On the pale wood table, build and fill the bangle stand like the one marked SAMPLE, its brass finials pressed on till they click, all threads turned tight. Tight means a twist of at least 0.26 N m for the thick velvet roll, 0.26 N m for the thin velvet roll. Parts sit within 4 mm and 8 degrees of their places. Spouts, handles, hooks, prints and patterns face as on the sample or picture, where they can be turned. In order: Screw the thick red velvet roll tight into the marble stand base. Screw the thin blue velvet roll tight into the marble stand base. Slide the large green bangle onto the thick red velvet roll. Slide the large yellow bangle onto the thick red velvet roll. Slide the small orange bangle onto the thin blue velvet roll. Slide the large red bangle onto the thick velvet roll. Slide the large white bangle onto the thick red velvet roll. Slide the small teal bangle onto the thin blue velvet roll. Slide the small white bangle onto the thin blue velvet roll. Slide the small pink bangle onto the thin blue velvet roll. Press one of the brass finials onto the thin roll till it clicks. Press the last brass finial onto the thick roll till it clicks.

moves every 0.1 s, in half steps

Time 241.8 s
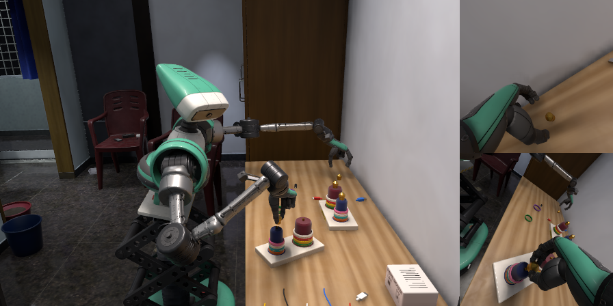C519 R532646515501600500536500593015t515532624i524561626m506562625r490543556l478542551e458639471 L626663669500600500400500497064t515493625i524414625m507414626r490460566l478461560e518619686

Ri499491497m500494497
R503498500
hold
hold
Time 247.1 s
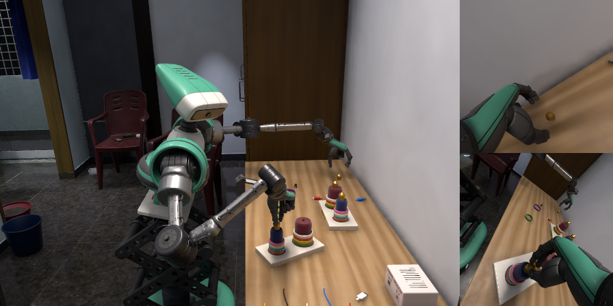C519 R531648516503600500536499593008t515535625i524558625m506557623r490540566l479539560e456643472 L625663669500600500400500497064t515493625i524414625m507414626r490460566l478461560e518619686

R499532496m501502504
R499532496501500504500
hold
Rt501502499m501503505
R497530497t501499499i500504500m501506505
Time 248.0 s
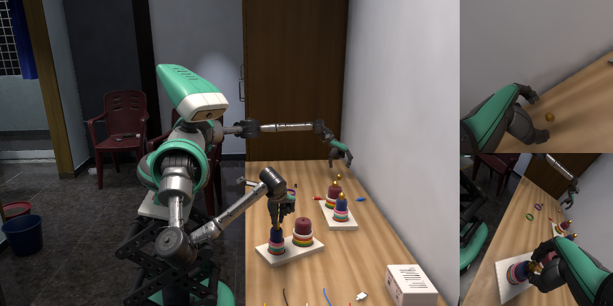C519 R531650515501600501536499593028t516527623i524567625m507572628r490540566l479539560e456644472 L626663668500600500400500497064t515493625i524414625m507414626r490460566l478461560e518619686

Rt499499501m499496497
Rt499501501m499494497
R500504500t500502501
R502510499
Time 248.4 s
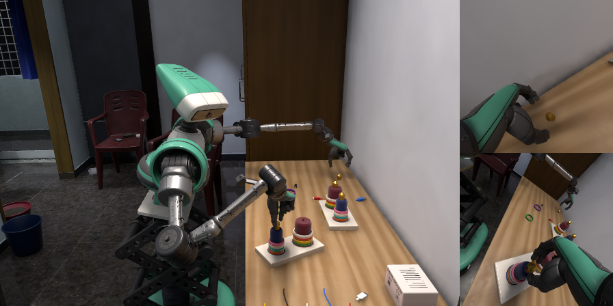C519 R531649515501600501536499593026t515526625i524567625m506567625r490540566l479539560e456643472 L626663669500600500400500497064t515493625i524414625m507414626r490460566l478461560e518619686

R500514500t500501500e493500501
R498516501
hold
R500504500
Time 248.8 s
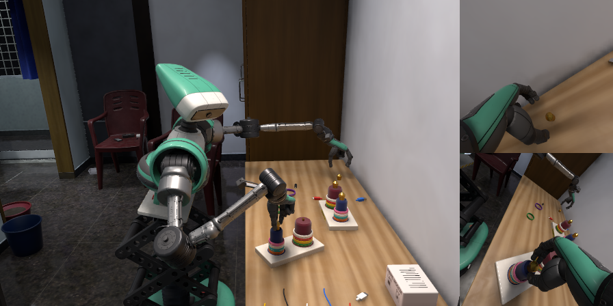C519 R531652515501600501536499593025t515527625i524567625m506567625r490540566l479539560e455643472 L625663669500600500400500497064t515493625i524414625m507414626r490460566l478461560e518619686

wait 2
Rt500503500i500497500m500497500
Rt500505500i500495500m500495500
Rt500505500i500495500
Rt500502500i500499500m500499500
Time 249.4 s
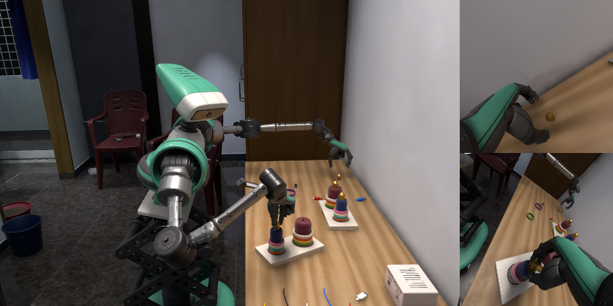C519 R531652515501600501536499593019t515530625i524564626m506563625r490540566l479539560e455643472 L626663669500600500400500497064t515493625i524414625m507414626r490460566l478461560e518619686

Rt500502499i499499499r500500498l500500498
Rt500505498i499497499m500498499r500500497
Rt500505499
R500498500l501501498
R500494500m500499500r500501499
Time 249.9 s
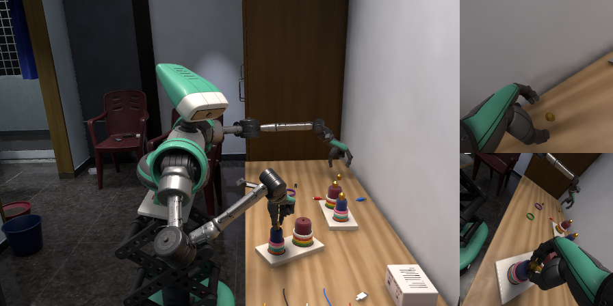C519 R531652515501600501536499593018t515530625i524564626m506563625r490540564l478539558e455643472 L626663669500600500400500497064t515493625i524414625m507414626r490460566l478461560e518619686

R500492500t500504499
R500492500
hold
hold
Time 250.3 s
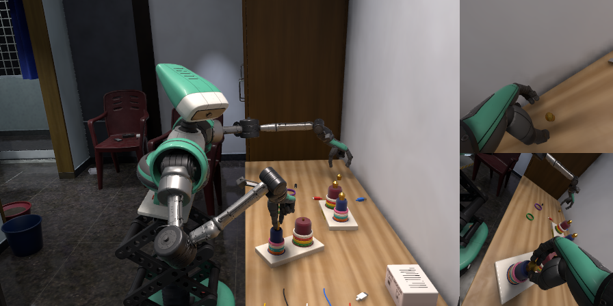C519 R531651515501600501536499593017t515531624i524563626m506563625r490541563l479540557e455643472 L626663669500600500400500497064t515493625i524414625m507414626r490460566l478461560e518619686

hold
L502510499t500495500i500505500m500505500
L502520499t500491500
L502534499t500496500i500505500m500505500
L503542500t500496500i500505500m500505500
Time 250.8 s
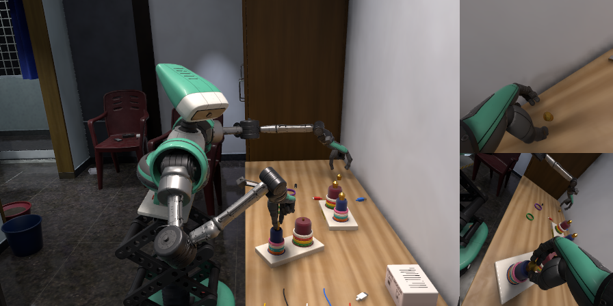C519 R531650515501600501536499593017t515531624i524563626m506563625r490541563l479540557e455643472 L626667668500600500400500497054t515487625i524418625m507418626r490460566l478461560e518620685

L502546499t500501500i500501500m500501500
L502542499t500495499i500502500m500502499r500500499l501500499
L500532500t500499500i500502500m500502500r500500501l501500500
L498520501t500499500i500502500m500502500r500500501
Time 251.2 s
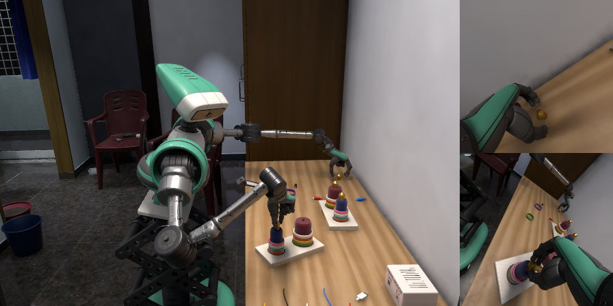C519 R531650515501600501536499593017t515531624i524563626m506562625r490541563l479540557e455643472 L626676668500600500400500497048t515484624i524421625m507421625r490460565l479461559e519624684

L500508500t500495500i500504500m500505500r500500499l500499499
Lt500498500i500501500m500501500r500499500l500499500
Lt500499500r499500500
Lt500502500i500499500m500498500r500500501l500500501
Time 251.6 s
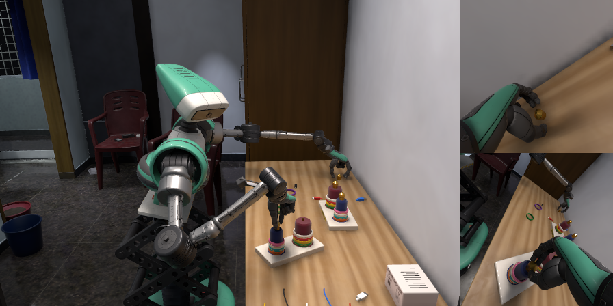C519 R531650515501600501536499593017t515531624i524563626m506562625r490541563l479540557e455643472 L626677668500600500400500497044t515482624i524423625m507423625r490460566l479460559e519624683

Rt501503500 Lt500498500i500503500m500503500
Rt500501500i500499500 Lt500492500i500509500m500509500
Rt500499500i500501500m500501500 Lt500488500i500512500m500512500
Rt500499500i500502500m500502500 Lt500488500i500512500m500512500
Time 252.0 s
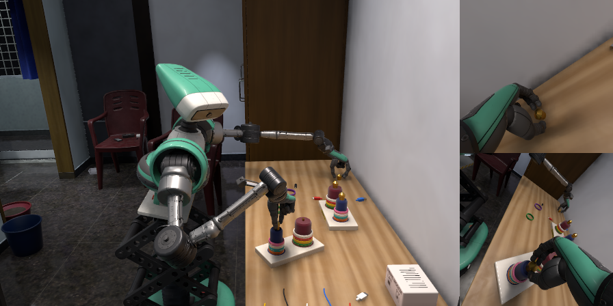C519 R531650515501600501536499593019t515530625i524564626m506563625r490541563l479540557e455643472 L626677668500600500400500497027t515474624i524433625m507433625r490460566l479461560e519624683

Rt500498500i500502500m500503500 Lt500490500i500505500m500505500
Rt500497500i500503500m500503500 Lt500496500i500505500m500505500
Rt500494500i500505500m500506500 Lt500499499i500502499m500502499
Rt500490500i500510500m500510500r500500502l500500502 Lt501492497i499506498m499507497r500500498l500500498
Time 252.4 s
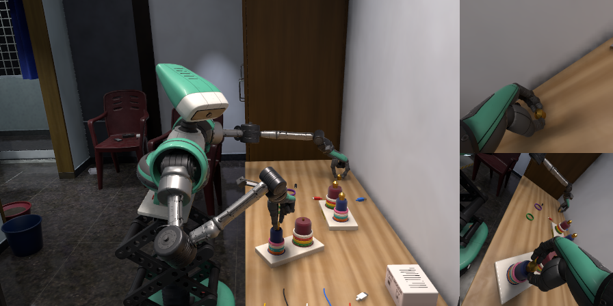C519 R531650515501600501536499593028t515525625i524569626m506568625r490541563l479540557e455643472 L626677668500600500400500497018t515471625i524438625m507437625r490460566l479461560e519624683

Rt500489500i500510500m500511500 Lt502483494i498508497m499509496r500500497
Lt502479493i498508497m499509496l501500497
Rr500499501l500499501 Li499509497m500510496r500500497
Rr500499501 Lr500500497l501499498
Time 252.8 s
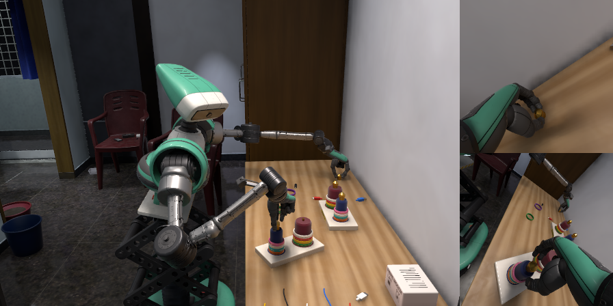C519 R531650515501600501536499593046t514516625i524577626m506577625r490541565l479539559e455643472 L626677668500600500400500497015t516468624i524439625m506438625r490460563l479461557e519624683

Lr500500497l501500498
Rr500500501 Lr500500497l500500498
R500496500
R498482501 Lr500500497l500500498
R500466500500502500500
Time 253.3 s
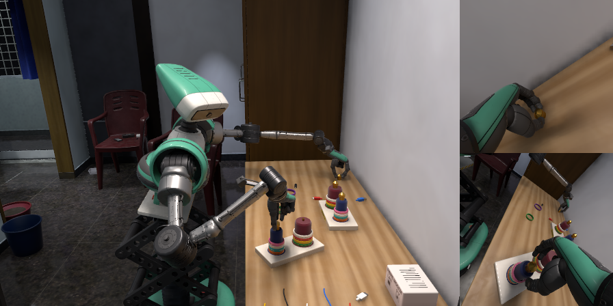C519 R531649515501600501536499593047t515516625i524577626m506578625r490540566l478539559e456642472 L626677668500600500400500497015t516468624i524439625m507438625r490460559l479460554e519624683

R503452495501512502500 Lr500499498l500499498
R510444487502526506500
R521446472505542509500
R534456459508554509500 Lr499499499l500499499
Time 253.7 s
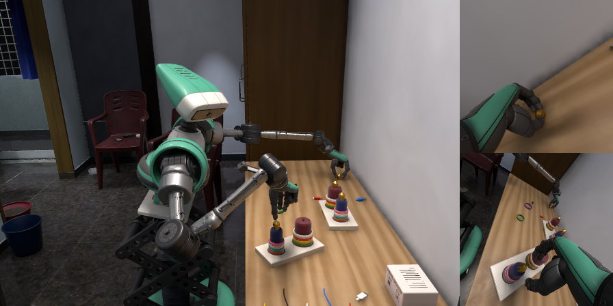C519 R533638512498600502552499585047t515516625i524577626m506578625r490540566l478539559e458636469 L626677668500600500400500497015t516468624i524439625m507438625r491459557l479459552e519624683

R540470448508562509500
R540480445508564509500
R540488445509562508500 Lr500498499
R540492448509562505500
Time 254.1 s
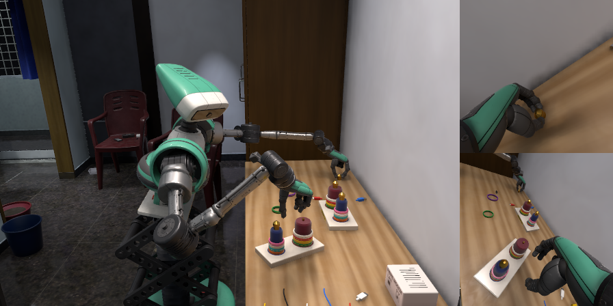C519 R542633502494599512584499554047t515516625i524577626m506578625r490540566l478539559e457632468 L626677668500600500400500497015t516468624i524439625m507438625r490458556l478458551e519624683

R539496450511564504500
R537498448511564504500 L498496501
R536502449513562503500 L497484500
R534504451511562501500 L497466497
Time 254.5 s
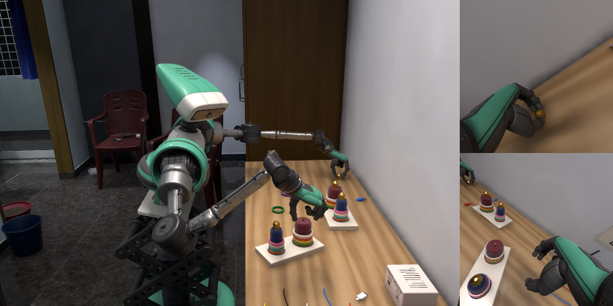C519 R550633491499597522599499511047t515516625i524577626m506578625r490540566l478539559e456631468 L626676668500600500400500497015t516468624i524439625m507438625r490457556l478458551e518624684

R534506453512564498500 L494446490500504500500
R534506453512564498500 L488430476499510498500
R534508453510564497500 L476426452500514500500e491472520
R533508452510564497500 L466430432500516500500
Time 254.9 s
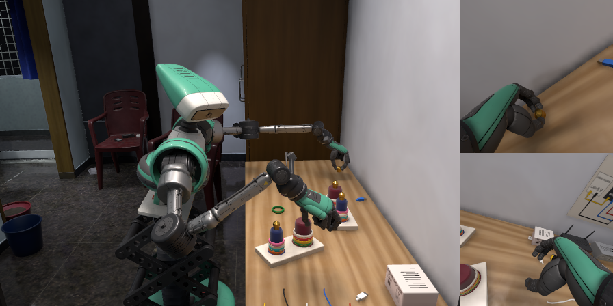C519 R558634481512595529594499465047t515516625i524577626m506578625r490540566l478539559e456631468 L624663663501600500400501503015t516468624i524439625m507438625r490457556l478458551e517620687

R533512452510564494500 L461438418500516500500
R534514453509564492500e501480494 L457444414500518500500
R535516455508562491500e505470493 L456452409500520503500
R535518455508562491500e509458492 L456458407500520503500
